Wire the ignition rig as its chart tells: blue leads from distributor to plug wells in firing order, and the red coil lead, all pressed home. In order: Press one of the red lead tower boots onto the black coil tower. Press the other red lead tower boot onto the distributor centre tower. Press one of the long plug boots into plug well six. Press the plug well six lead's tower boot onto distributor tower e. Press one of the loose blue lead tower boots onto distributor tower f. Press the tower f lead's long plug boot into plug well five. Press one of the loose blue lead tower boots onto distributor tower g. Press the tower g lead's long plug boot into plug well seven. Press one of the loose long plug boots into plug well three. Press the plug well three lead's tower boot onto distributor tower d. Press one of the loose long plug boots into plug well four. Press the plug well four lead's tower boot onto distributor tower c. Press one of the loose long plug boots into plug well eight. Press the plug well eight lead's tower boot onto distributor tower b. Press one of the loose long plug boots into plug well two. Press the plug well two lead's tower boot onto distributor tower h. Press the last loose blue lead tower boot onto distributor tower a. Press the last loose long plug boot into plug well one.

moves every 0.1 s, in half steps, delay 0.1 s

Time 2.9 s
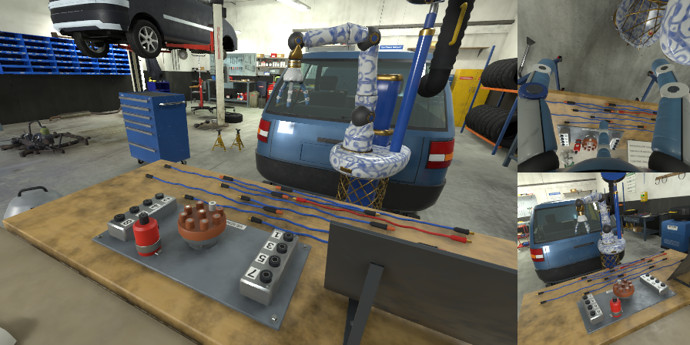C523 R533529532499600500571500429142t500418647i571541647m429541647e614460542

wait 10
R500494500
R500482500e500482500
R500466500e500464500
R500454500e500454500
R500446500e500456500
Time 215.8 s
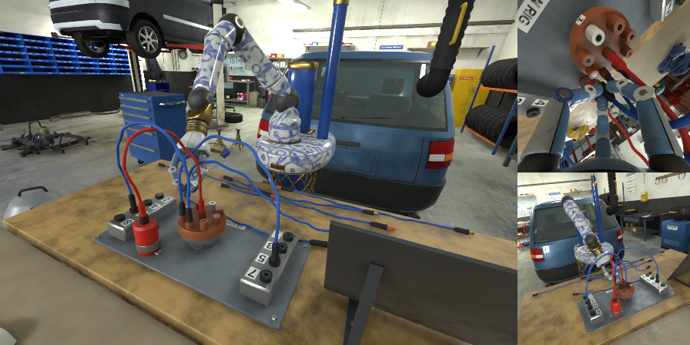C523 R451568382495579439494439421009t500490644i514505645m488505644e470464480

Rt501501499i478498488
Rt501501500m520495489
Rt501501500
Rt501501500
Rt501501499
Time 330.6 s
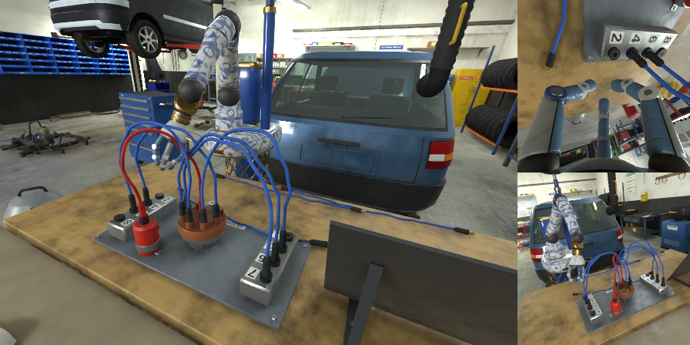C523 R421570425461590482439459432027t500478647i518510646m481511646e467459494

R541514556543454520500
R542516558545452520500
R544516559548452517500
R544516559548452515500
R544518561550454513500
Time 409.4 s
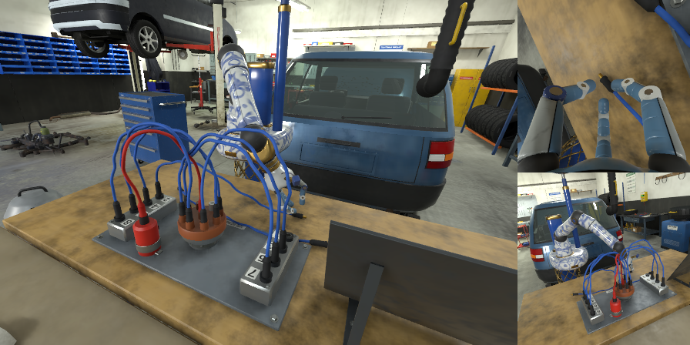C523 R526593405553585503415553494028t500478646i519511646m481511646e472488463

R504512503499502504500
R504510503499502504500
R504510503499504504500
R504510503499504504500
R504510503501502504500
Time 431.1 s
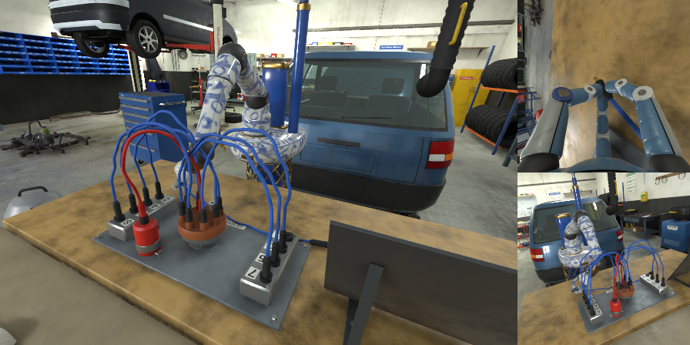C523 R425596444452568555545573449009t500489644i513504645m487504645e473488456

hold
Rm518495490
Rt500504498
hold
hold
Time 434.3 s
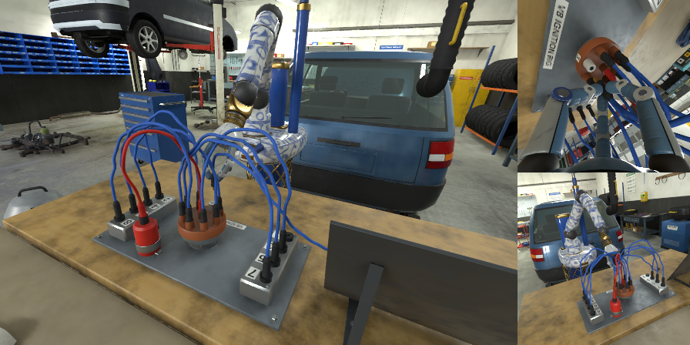C523 R468565388474579445467439428010t500489644i513505645m487505645e503458479

R495518493
R496510497
R498504498
hold
Ri479498489
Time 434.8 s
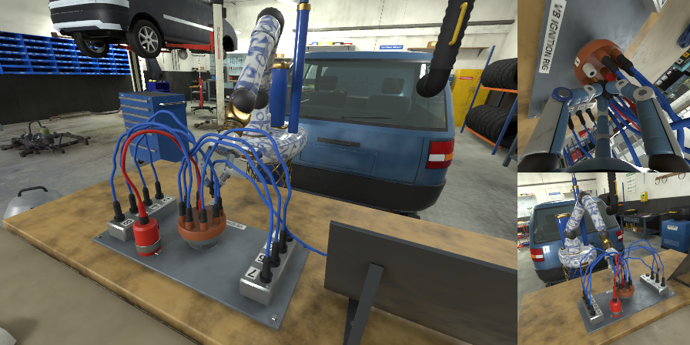C523 R467568387474579444467438429010t500489644i513505645m487505645e503460476

hold
R500502502
R500506502500500498500
R500510500499500496500
R500512500499500496500
R500510500
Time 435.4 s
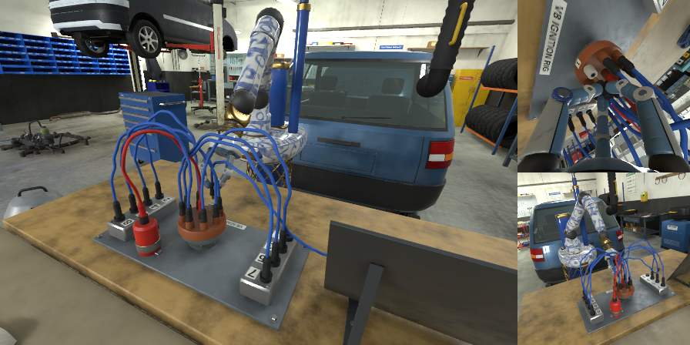C523 R467569387475579444466439429010t500489644i513505645m487505645e502461475

hold
R500500500498500498500
hold
hold
R500500500
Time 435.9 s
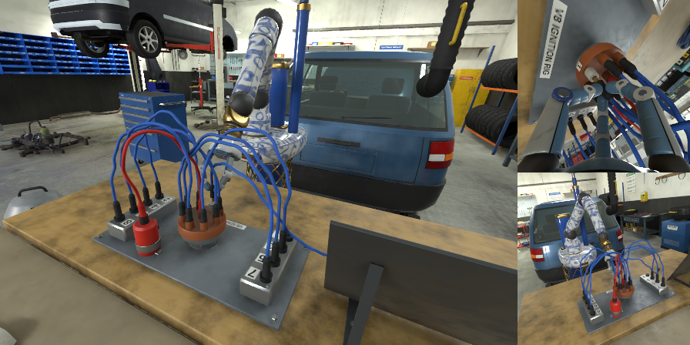C523 R467570387477579443465439429010t500489644i513505645m487505645e502461475

R498502500m520496489
R496506497
R494508497
R496508497
R500508500
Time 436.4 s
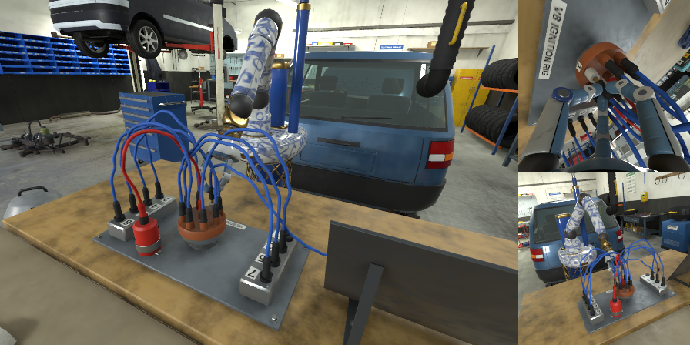C523 R467572386477579443465439429009t500489644i513505645m487505645e501462474

R502510500502500500500
R502512500
R500514500
R500514500t500500501
R500512500
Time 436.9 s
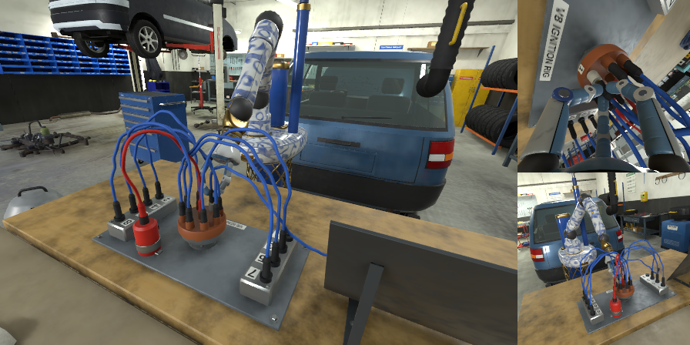C523 R467574386476579444465439429009t500490644i513505645m487507645e502463472

hold
Rt500499500
R500500500
hold
R498502498500500500500
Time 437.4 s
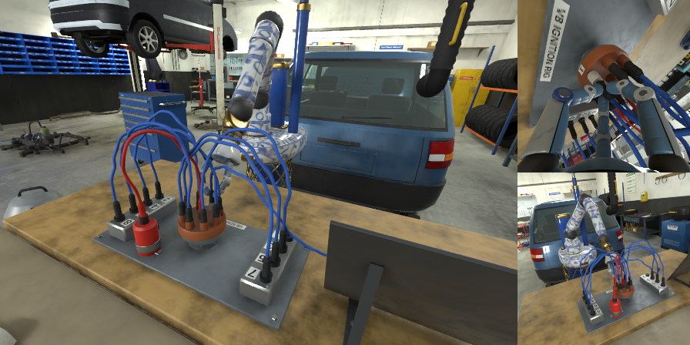C523 R467574386476579444465439429010t500490644i513506645m487507645e502463473

hold
R500502500
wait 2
Rm520494488
Ri489498495m511497495
Ri499500500m500500501
R498500500503494505500t500499500i501501500m499501500
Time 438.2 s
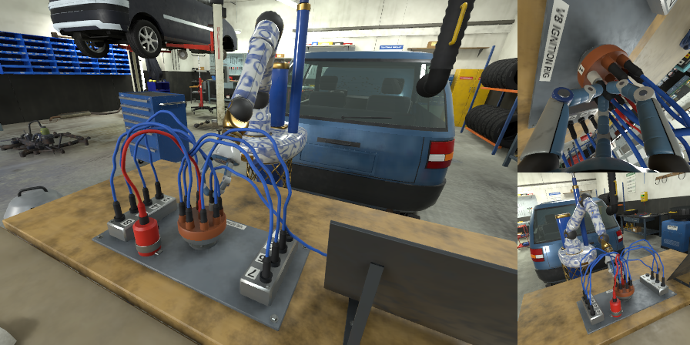C523 R467574386476579444465439429010t500490644i513505645m487507645e502463472

R496498497506484509500
R497496495510476514500t500499500
R495492493509474516500
R495492493509474516500
R497494495509474516500
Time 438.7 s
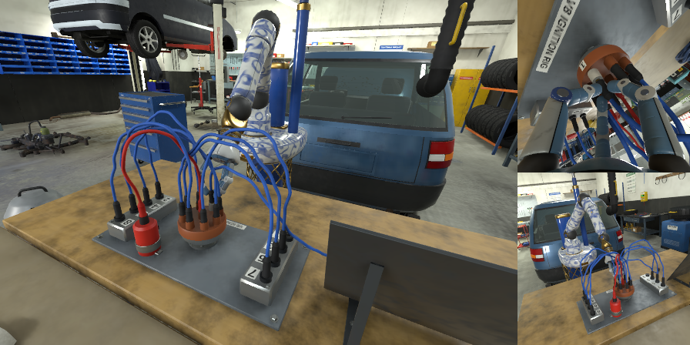C523 R466573386477581445484442420014t500487644i515506645m485504645e498462473

R497494495509474516500i498500499
R499496496509474516500m501505501
R499496496511474516500m501506501
R501496496511472516500t500502499m501507501
R499496496509472516500i497499499m501508501
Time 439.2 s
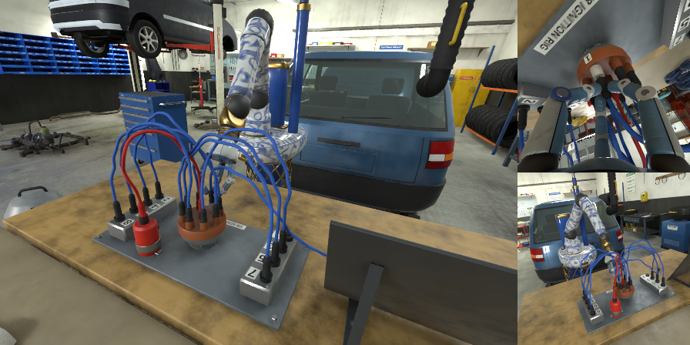C523 R466573386478583448511450414013t500488644i515507645m486502644e492462473

R499498496509474516500m501509502
R499498496508480512500m501509501
Rt500502499
R500498498502496502500i497498499
Rt500503499m500496500
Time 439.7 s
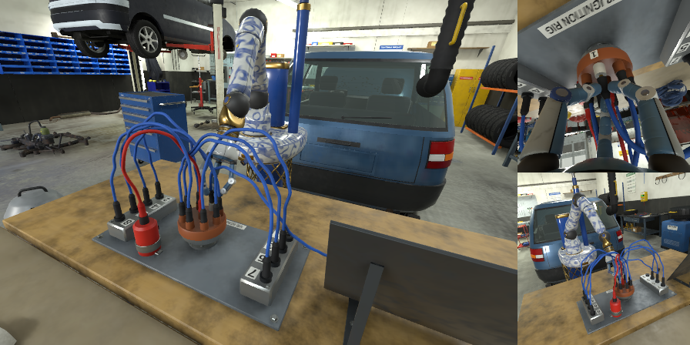C523 R466573386479584450530457415015t500487644i514507645m487513645e489462473

Ri497498499m500494500
hold
Rm501496499
R498500500t500504498
Rt500505498i489495495m511493495
Rt500514493i478489486m522487486
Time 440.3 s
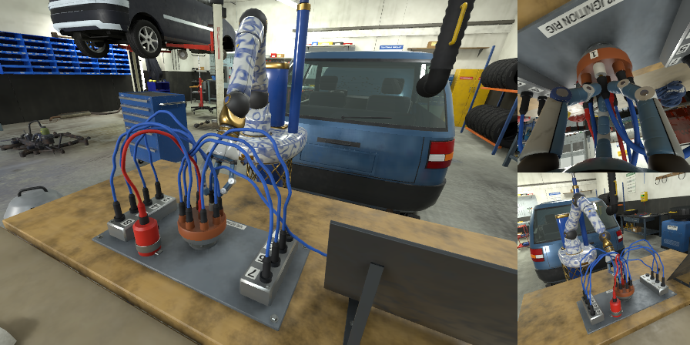C523 R466573386479584450531457415013t500487644i514507645m487507646e489462473

Rt500522487i469484476m530483476
Rm530483476
Rt500521487
Ri470484477
hold
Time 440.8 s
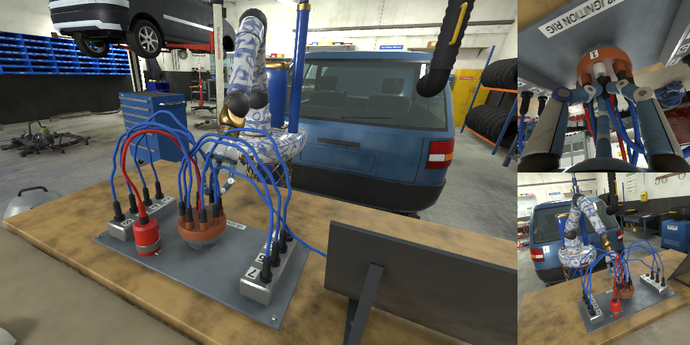C523 R466573386479584450531457415010t500489644i512505645m488506645e489462474

hold
hold
hold
R498506500496500499500
R498512502492500499500
R500518502492500501500
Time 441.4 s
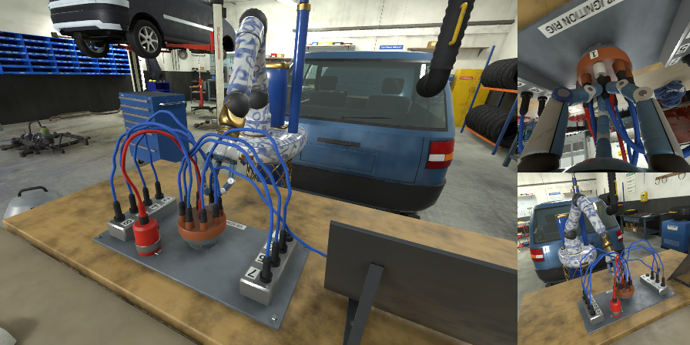C523 R466573386479583449530455416009t500489644i512506645m488507645e491462473

R500524500
R498526498498500500500
R498530500
R498524498
hold
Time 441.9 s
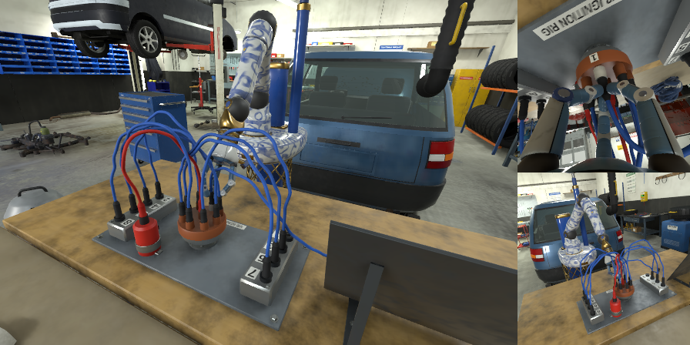C523 R466575386479581445530452418009t500491643i511507645m487508645e498463472

hold
hold
hold
hold
R498518498t500516491i474484480m528483479
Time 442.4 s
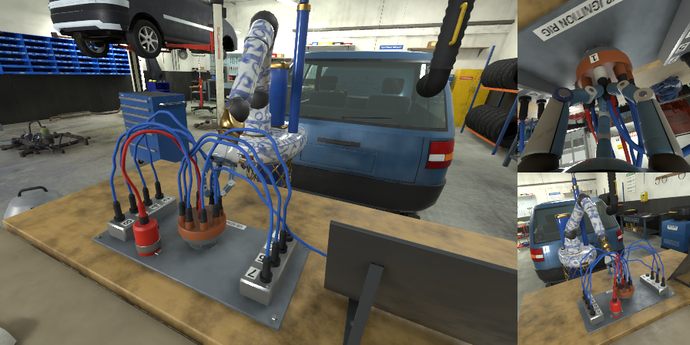C523 R466575386479581445530452418009t500491643i511507645m487508645e498463472

R498514498t500505497i486491491m516490490
R498510498t500492503i501500500m500499499
R498504500t500487504i507503502m494503501
R498502500t500487504i508504502m494503501
R500500500i507504502m494503502
